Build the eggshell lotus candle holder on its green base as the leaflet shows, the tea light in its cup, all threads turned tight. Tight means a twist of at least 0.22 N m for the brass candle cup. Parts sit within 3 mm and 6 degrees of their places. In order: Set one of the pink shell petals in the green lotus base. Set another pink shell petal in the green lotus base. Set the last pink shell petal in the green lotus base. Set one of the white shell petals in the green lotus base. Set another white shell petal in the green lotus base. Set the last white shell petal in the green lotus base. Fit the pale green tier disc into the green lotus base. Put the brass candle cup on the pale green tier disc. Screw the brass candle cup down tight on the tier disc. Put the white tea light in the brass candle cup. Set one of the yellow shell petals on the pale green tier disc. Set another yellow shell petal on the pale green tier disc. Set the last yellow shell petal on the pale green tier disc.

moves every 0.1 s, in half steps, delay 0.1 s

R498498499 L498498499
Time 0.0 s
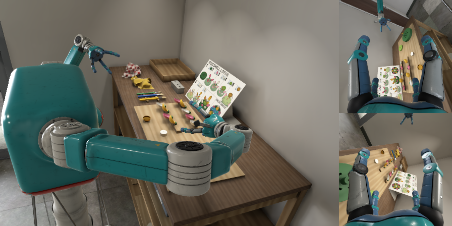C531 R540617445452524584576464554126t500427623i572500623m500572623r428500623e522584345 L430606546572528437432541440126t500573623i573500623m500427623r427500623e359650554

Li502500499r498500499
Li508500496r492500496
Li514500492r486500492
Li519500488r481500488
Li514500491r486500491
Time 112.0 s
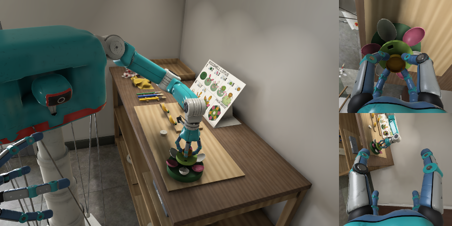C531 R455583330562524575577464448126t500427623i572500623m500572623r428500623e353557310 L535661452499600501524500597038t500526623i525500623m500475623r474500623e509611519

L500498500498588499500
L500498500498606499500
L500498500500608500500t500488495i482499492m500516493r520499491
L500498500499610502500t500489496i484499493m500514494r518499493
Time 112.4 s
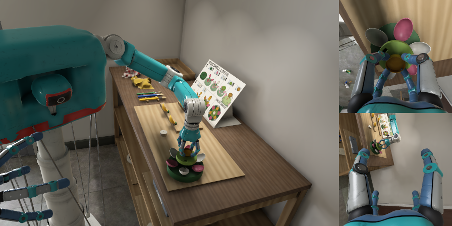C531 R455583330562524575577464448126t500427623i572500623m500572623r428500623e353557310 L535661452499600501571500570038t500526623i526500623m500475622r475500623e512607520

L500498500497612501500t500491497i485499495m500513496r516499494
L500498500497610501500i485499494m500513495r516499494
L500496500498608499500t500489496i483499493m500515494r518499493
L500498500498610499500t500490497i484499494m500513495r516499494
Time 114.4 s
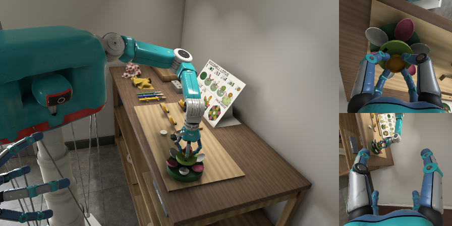C531 R455583330562524575577464448126t500427623i572500623m500572623r428500623e353557310 L535661452499600500402499518038t500526623i525500623m500475622r474500623e521587519

L499498497500536500500i480498491r522498490
L499496497500536500500i480498492r522498490
L498496499500536500500t500486494i480498492r522498490
L498496499500536500500i480497492r522497490
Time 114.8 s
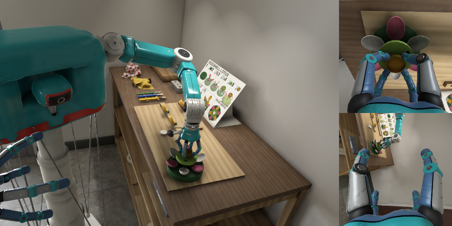C531 R455583330562524575577464448126t500427623i572500623m500572623r428500623e353557310 L535661452499600501411499545038t500526623i525500623m500475622r474500623e521586519

L499496497500536500500i480497491r522497490
L499496497498536499500i480497491r522497490
L498496499498536499500i480497491r522497490
L498496499500536500500i480497492r522497490
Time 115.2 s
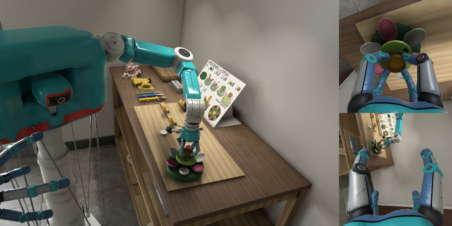C531 R455583330562524575577464448126t500427623i572500623m500572623r428500623e353557310 L535661452499600501426499568038t500526623i525500623m500475622r474500623e521585519

L499496497500534500500i480497492r522497490
L498496499500522500500i480497492r522497490
Li480497492r522497490
Li480497491r522497490
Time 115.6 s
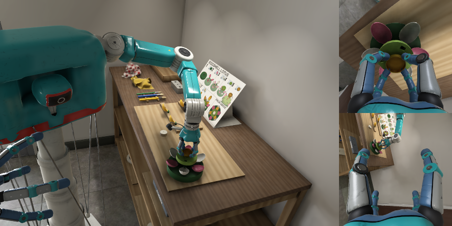C531 R455583330562524575577464448126t500427623i572500623m500572623r428500623e353557310 L535661452499600501444499583038t500526623i525500623m500475622r474500623e521585519

Li480497491r522497490
Lt500489496i485498494m500514495r517498493
Lt500496499i495499499m500505499r506499499
Lt500501500i501500500m500499500r499500500
Lt500502500i502500500m500498500r498500500
Lt500503500i503500500m500497500r497500500
L500498500t500504500i504500500m500496500r497500500
Lt500504500i505500500m500496500r495500499
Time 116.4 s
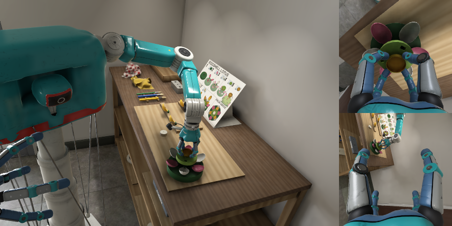C531 R455583330562524575577464448126t500427623i572500623m500572623r428500623e353557310 L535661452499600501444499583043t500529623i528500623m500472623r471500624e521585519

Lm500496500r497500499
hold
hold
hold
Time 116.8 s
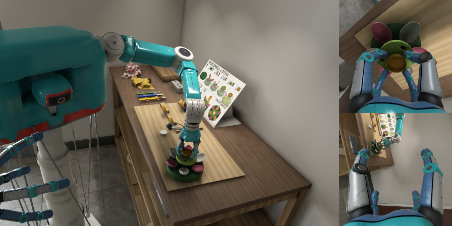C531 R455583330562524575577464448126t500427623i572500623m500572623r428500623e353557310 L535661451499600501444499583052t500533623i532500623m500468623r467500623e521585519

hold
L499498502500492500500
L497498501500452500500
L497498501500408500500
L499498502500390500500
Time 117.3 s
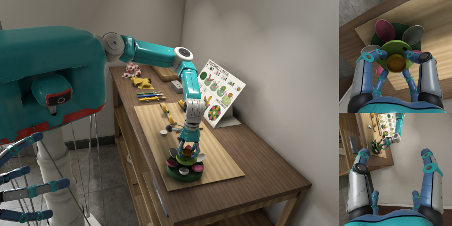C531 R455583330562524575577464448126t500427623i572500623m500572623r428500623e353557310 L535661452499600501425499566052t500533623i533500623m500467623r467500623e521585519

L500496500500388500500
L498496499501386498500
L497498501501386498500
L499498502500386500500
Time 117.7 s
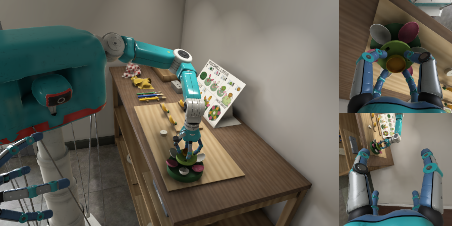C531 R455583330562524575577464448126t500427623i572500623m500572623r428500623e353557310 L535661451499600501401499486052t500533623i533500623m500467623r467500623e520587519

L499498502500386500500
L499498502500386500500
L497498501502388501500
L497498501502386501500
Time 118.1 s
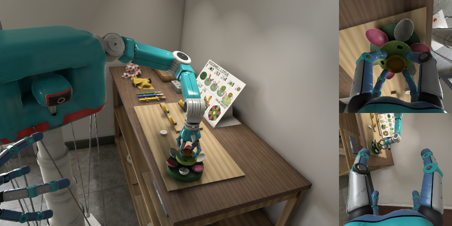C531 R455583330562524575577464448126t500427623i572500623m500572623r428500623e353557310 L535661452499600500447500415052t500533623i533500623m500467623r467500623e519590520

L500496500501386498500e491522501
L499496502501386498500
L497498501501386498500
L498498499503386499500
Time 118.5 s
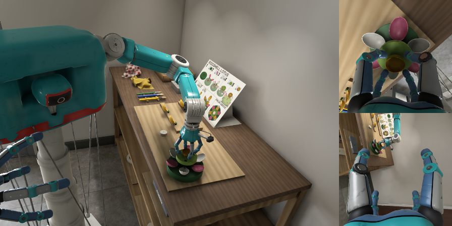C531 R455583330562524575577464448126t500427623i572500623m500572623r428500623e353557310 L535661452499600500531501405052t500533623i533500623m500467623r467500623e518594521

L499498502502386501500
L499498502500386500500
L499498502501388498500
L497498501501386498500
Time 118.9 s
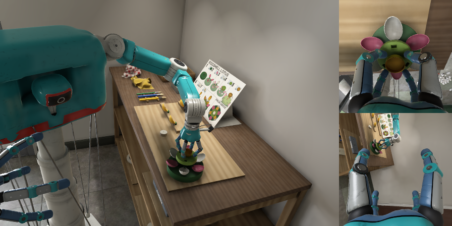C531 R455583330562524575577464448126t500427623i572500623m500572623r428500623e353557310 L535661452499600500592501462052t500533623i533500623m500467623r467500623e516598521

L498496499500386500500
L498498499502386501500
L499498502502394501500
L499498502501434498500
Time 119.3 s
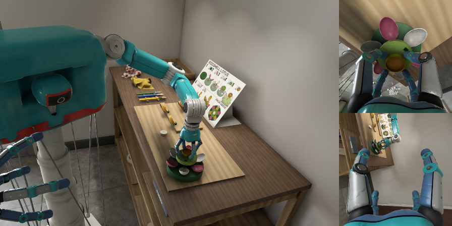C531 R455583330562524575577464448126t500427623i572500623m500572623r428500623e353557310 L535661451499600501589501545052t500533623i533500623m500467623r467500623e514604520

L499498502500478500500
hold
L498496499500500500500
L498496499
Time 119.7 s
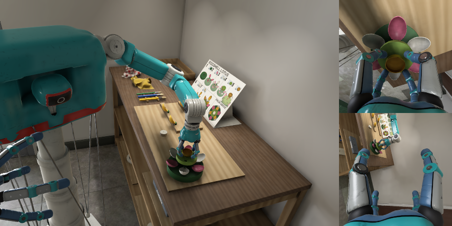C531 R455583330562524575577464448126t500427623i572500623m500572623r428500623e353557310 L535661452499600500579501562052t500533623i533500623m500467623r467500623e513605520

hold
Lt500495500i495500500m500504500r504500500
Lt500494500m500505500r505500500
Lt500494500i495500500r505500500
L498496499t500494500i495500500m500505500r505500500
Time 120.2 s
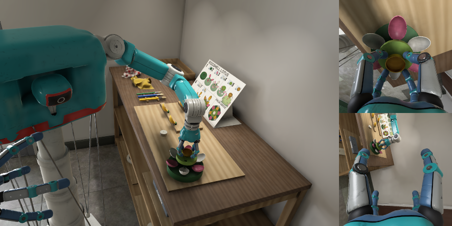C531 R455583330562524575577464448126t500427623i572500623m500572623r428500623e353557310 L535661451499600501579501562046t500529623i530500623m500470623r470500623e513605520

Lt500499500i494500500m500505500r505500500
Li499500499m500505500r505500500
L498498499500508500500t500495498i495500498m500503499r503500499
L500498500500548500500t500488496i487500495m500510496r511500496
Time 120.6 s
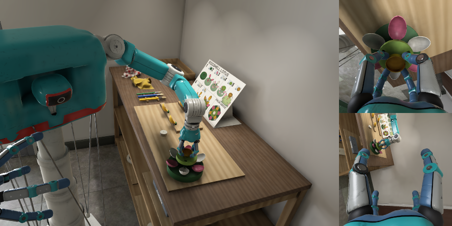C531 R455583330562524575577464448126t500427623i572500623m500572623r428500623e353557310 L535661451499600501579501562041t500528624i528500624m500474624r474500624e513605520

L499498502498590499500t500484494i480500492m500516493r517500493
L498496499498608499500t500487496i484500494m500513495r513500495e509482503
L498496499500612500500
L500496500499614502500m500513495
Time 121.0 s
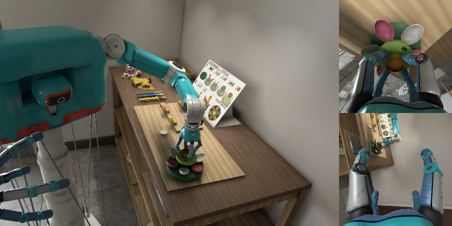C531 R455583330562524575577464448126t500427623i572500623m500572623r428500623e353557310 L535661451499600501599501510038t500526624i527500623m500474623r475500623e514602520

L500496500497612501500t500487495i482500494m500516494r515500494
L500496500498612499500t500489496i484500495m500514495r513500495
L500496500498614499500t500487495i482500494m500516494r515500494
L501496498499614502500t500486494i481500492m500518492r517500492
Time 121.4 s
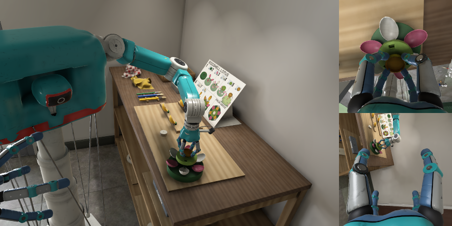C531 R455583330562524575577464448126t500427623i572500623m500572623r428500623e353557310 L535661452499600501572501431038t500526624i527500623m500474623r475500623e517597521

L501496498499612502500t500485493i479500490m500520491r519500491
L501496498498612499500
L501496498498614499500i479500491
L499496497497614501500i480500491
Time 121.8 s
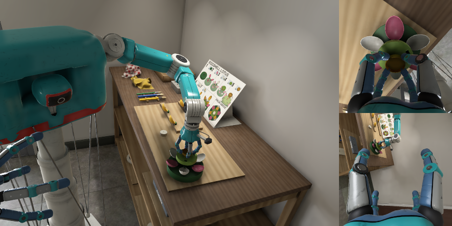C531 R455583330562524575577464448126t500427623i572500623m500572623r428500623e353557310 L535661452499600501495501400038t500525623i526500623m500474623r475500623e518593520

L501496498497612501500
L501496498497612501500
L499496497500610500500
L499496497500592500500
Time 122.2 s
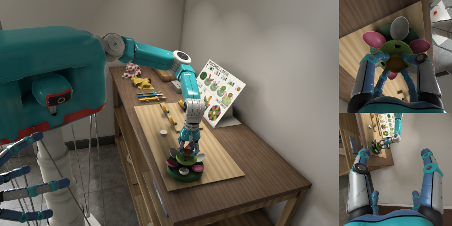C531 R455583330562524575577464448126t500427623i572500623m500572623r428500623e353557310 L535661452499600501421499439038t500525623i526500623m500474623r475500623e520589520

L499496497497568501500
L499496497497544501500
L498498499501484498500
hold
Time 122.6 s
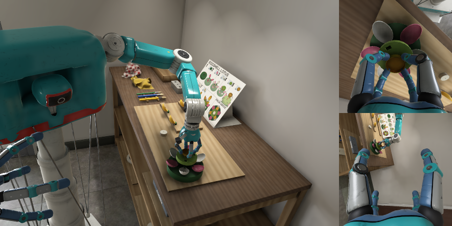C531 R455583330562524575577464448126t500427623i572500623m500572623r428500623e353557310 L535661452499600500401499487038t500525623i525500623m500474623r474500623e520587520

hold
hold
hold
L500496500499510502500
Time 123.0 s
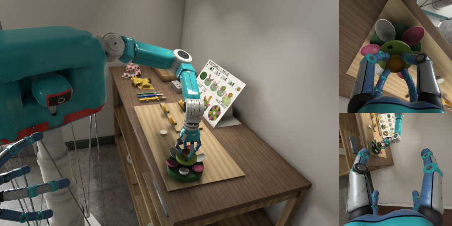C531 R455583330562524575577464448126t500427623i572500623m500572623r428500623e353557310 L535661452500600501403500474038t500525623i525500623m500474623r474500623e520588520

L500496500499520502500
L498498499500524500500
L498496499500524500500t500487495i483500494m500518493r519500492
L500496500500516500500t500485494i481500492m500520491r520500491
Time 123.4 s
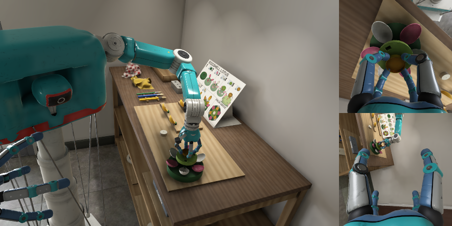C531 R455583330562524575577464448126t500427623i572500623m500572623r428500623e353557310 L535661452499600501401499488038t500525623i525500623m500474623r474500623e520588519

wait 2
L498498499t500489496i485500495m500515494r516500494
Lt500496499i495500499m500505499r506500499
Lt500501500i501500500m500499500r499500500
Lt500502500i502500500m500498500r498500500
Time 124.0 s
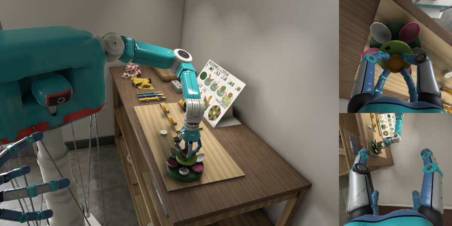C531 R455583330562524575577464448126t500427623i572500623m500572623r428500623e353557310 L535661452499600501400499492039t500526623i526500623m500474623r474500623e520587519

L499496502t500503500i503500500m500497500r497500500
L499492502t500504500i504500500m500497500r497500500
L499472504t500511500i511500500m500489500r490500500
L494454513500498500500m500491500
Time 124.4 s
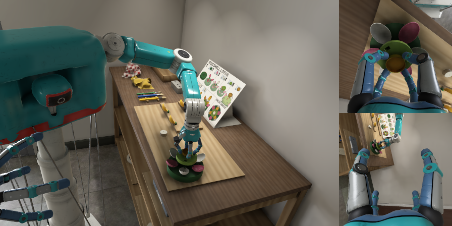C531 R455583330562524575577464448126t500427623i572500623m500572623r428500623e353557310 L535661452499600501400499493046t500529624i529500623m500470623r470500624e521587519

L479454550500490500500
L461468590500482500500
L451494614500470500500
L448520622500460500500
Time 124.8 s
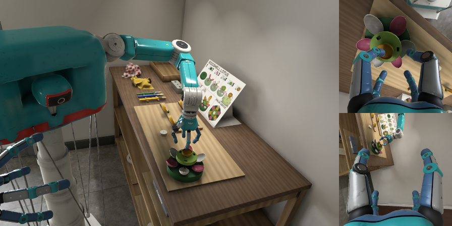C531 R455583329561524575577464448126t500427623i572500623m500572623r428500623e353557310 L531652462499600501401500486064t500539624i538500623m500462623r462500624e517577530

L448532622500454500500
L448536622500452500500
L447540619500452500500
L448542617500456500500
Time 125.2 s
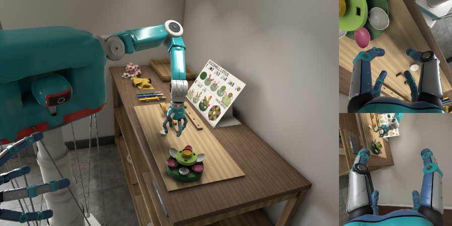C531 R455583330561524575577464448126t500427623i572500623m500572623r428500623e353557310 L519659489499600501411500454064t500539624i539500623m500461623r461500624e507560544

L455548603500466500500
L466552581500478500500
L480550548500488500500
L492544518
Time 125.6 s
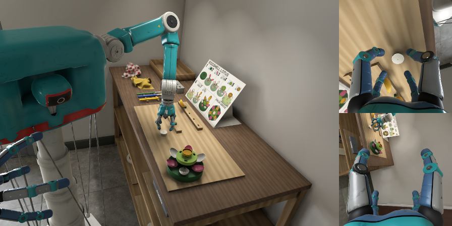C531 R455583330562524575577464448126t500427623i572500623m500572623r428500623e353557310 L509670511499600500427500432064t500539624i539500623m500461623r461500624e503554547

L499524504
L500506500
hold
L500498500
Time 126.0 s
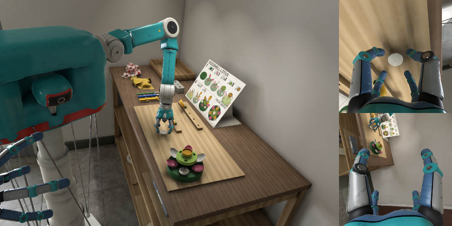C531 R455583330562524575577464448126t500427623i572500623m500572623r428500623e353557310 L508676514499600500428500430064t500539624i539500623m500461623r461500624e503559548

hold
hold
L497508503t500495500i495500500m500504500r505500500
L496520505t500494500m500505500r506500500
L498524506t500494500i495500500m500505500
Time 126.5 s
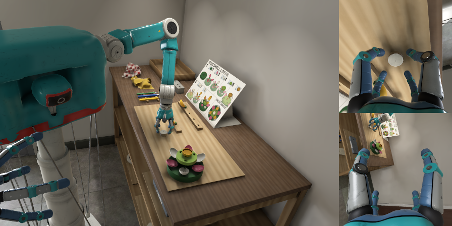C531 R455583330562524575577464448126t500427623i572500623m500572623r428500623e353557310 L508677514499600500428500431063t500538624i538500623m500462623r462500624e503560549

L499520502t500494500i494500500m500505500r506500500
L499512502t500494500i494500500m500506500r506500500
L498504499t500494500i494500500m500505500r506500500
Lt500494500i494500500m500506500r506500500
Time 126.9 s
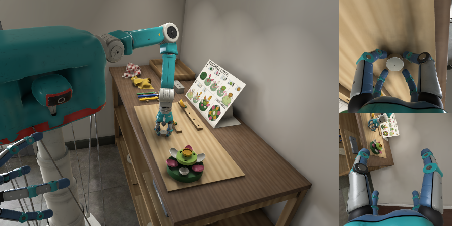C531 R455583330562524575577464448126t500427623i572500623m500572623r428500623e353557310 L508682514499600501428500431048t500530624i531500623m500468623r469500624e502565549

Lt500494500i494500500m500506500r506500500
Lt500494500i494500500m500506500r506500500
Lt500494500i494500500m500506500r507500500
Lt500499499i499500499m500501499r504500499
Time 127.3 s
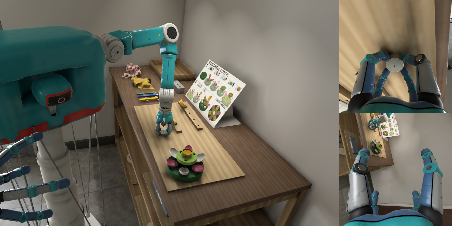C531 R455583330562524575577464448126t500427623i572500623m500572623r428500623e353557310 L508682514499600501428500431036t500523624i525500624m500474624r476500624e502565549

Lt500493497i491500496m500509496r509500496
Lt500488494i483500492m500517492r516500492
Lt500484493i478500490m500522490r521500490
L500494500r520500490
L502474494
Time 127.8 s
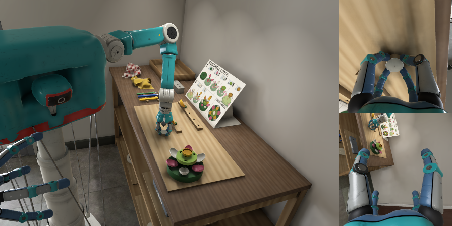C531 R455583330562524575577464448126t500427623i572500623m500572623r428500623e353557310 L508682514499600501428500431033t500521623i524500623m500475623r478500623e502565549

L508450484
L520434454r519500491
L533428422
L540434402
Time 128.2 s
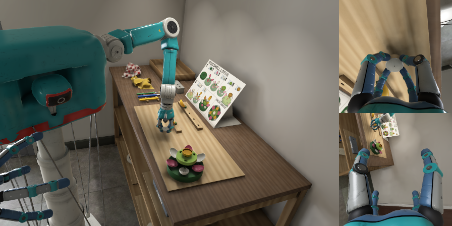C531 R455583330562524575577464448126t500427623i572500623m500572623r428500623e353557310 L511673509500600500428500430032t500521623i524500623m500475623r478500623e503558548

L545444391
L547454385502498501500e535558472
L549458386
L547460385
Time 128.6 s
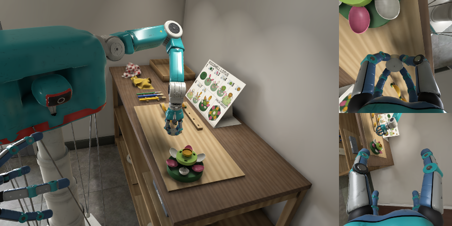C531 R455583330562524575577464448126t500427623i572500623m500572623r428500623e353557310 L520660486499600501428500430032t500521623i524500623m500475623r478500623e509565543

L547464387
L543470396500500500500
L536478411
L525496439500500500500
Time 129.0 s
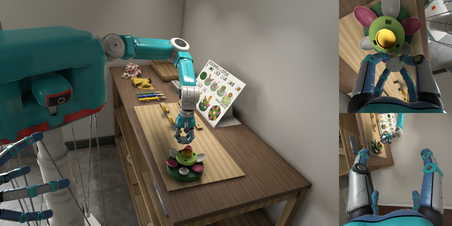C531 R455583330562524575577464448126t500427623i572500623m500572623r428500623e353557310 L531653461499600502428500430032t500521623i524500623m500475623r478500623e518579528

L513508467
L504508487
hold
Lt500486493i479499490m501521491r519499491
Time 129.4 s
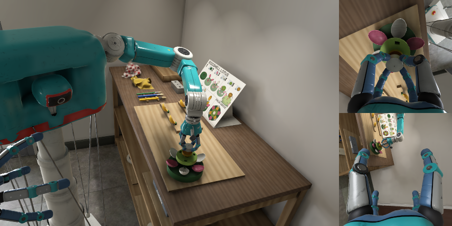C531 R455583330562524575577464448126t500427623i572500623m500572623r428500623e353557310 L535654451499600502428500430032t500521623i524500623m500475623r478500623e521585520

Li479499490m501521491r519499491
Li479499490m501521491r519499491
Li479499490m502521491r519499491
Li479499491m502521491r519499491
Li479499491m502521491r519499491
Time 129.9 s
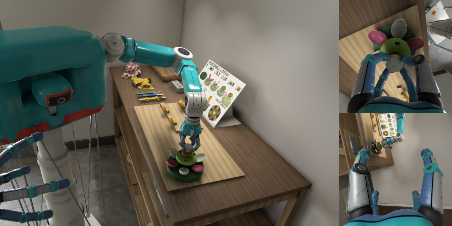C531 R455583330562524575577464448126t500427623i572500623m500572623r428500623e353557310 L535654451499600502428500430032t500521623i524500623m500475623r478500623e521585520

Li479499491m502521491r519499491
Li479499490m502521491r519499491e496516501
Li479499490m502521491r519499491e489538502
Li479499490m502521491r519499491e485548501
Li479499490m502521491r519499491e483550501
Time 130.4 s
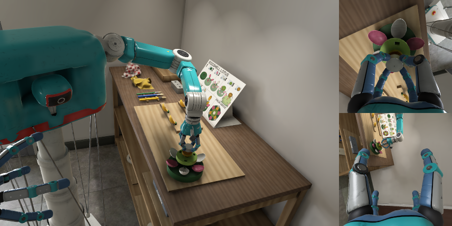C531 R455583330562524575577464448126t500427623i572500623m500572623r428500623e353557310 L535654451499600502428500430032t500521623i524500623m500475623r478500623e520589520

Li479499490m502521491r519499491e482552498
Li479499490m502521491r519498491e480552495
L499498502i479498490m502521491r519498491e481544494
Li479498490m502521491r519498491e489524494
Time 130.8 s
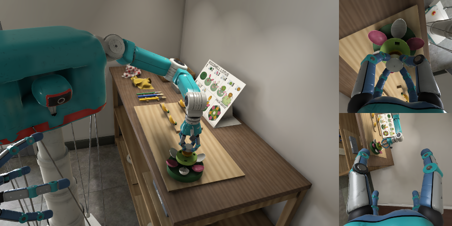C531 R455583330562524575577464448126t500427623i572500623m500572623r428500623e353557310 L535654451499600502428500430032t500521623i524500623m500475623r478500623e516600520

L499498502502500501500i479498490m502521491r519498491
Li479498490m502521491r519498491
Li479498490m503521491r519498491
Li479498490m503521491r519498491
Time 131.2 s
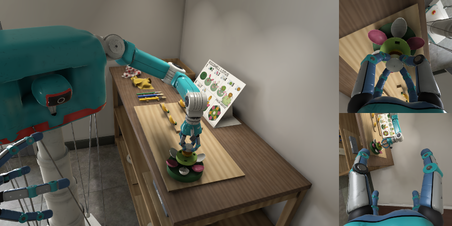C531 R455583330562524575577464448126t500427623i572500623m500572623r428500623e353557310 L535654451498600503428501430032t500521623i524500623m500475623r478500623e514603519

L497498501i479498490m503521491r519498491
L496502501499500497500i479498490m503521491r519498491
L494506500i479498490m503521491r519498491
L496508501499500497500i479498490m503521491r519498491
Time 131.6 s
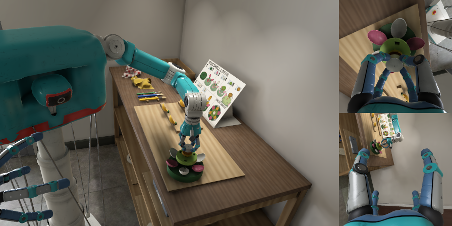C531 R455583330562524575577464448126t500427623i572500623m500572623r428500623e353557310 L535654451499600502428501430032t500521623i524500623m500475623r478500623e514603520

L497508501i479498490m503521491r519498491
L499508502i479498490m503521491r519498491
L499508502i478498490m503521491r519498491
L499506502i478498490m503521491r519498491
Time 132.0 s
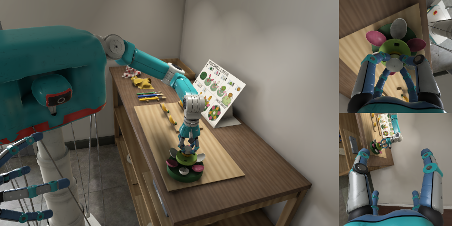C531 R455583330562524575577464448126t500427623i572500623m500572623r428500623e353557310 L534657451500600502428501430032t500521623i524500623m500475623r478500623e514604520

L499506502i478498490m503521491r519498491
L499506502i479498490m503521491r519498491
L497506501i479498490m503521491r519498491
Li479498490m503521491r518498491
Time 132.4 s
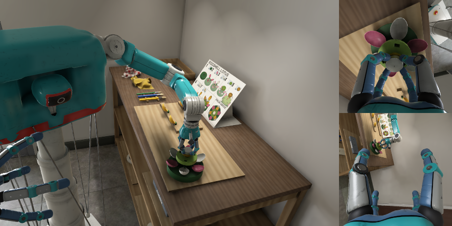C531 R455583330562524575577464448126t500427623i572500623m500572623r428500623e353557310 L534658451500600502428501430032t500521623i524500623m500475623r478500623e513605520

L499498502i479498490m503521491r518498491
Li479498490m503521491r518498492
Li479498490m503521491r518498492
Li479498490m503521491r518498492
Li479498490m503521491r518498492
Li479498490m503521491r518498492
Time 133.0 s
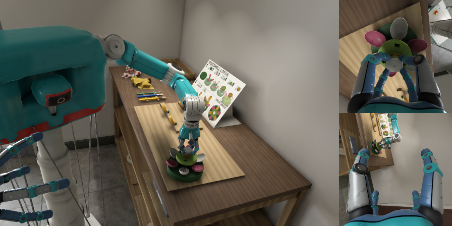C531 R455583330562524575577464448126t500427623i572500623m500572623r428500623e353557310 L534658451500600502428501430032t500521623i524500623m500475623r478500623e513605520

Lt501487494i480498491m503520491r515497495
Lt501497500i493498499m503510498r502498500
Lt500518505i522499505m502488505r478499506
Lt500539504i553500498m501464504r448500499
Lt500543500i561500490m500456500r431500485
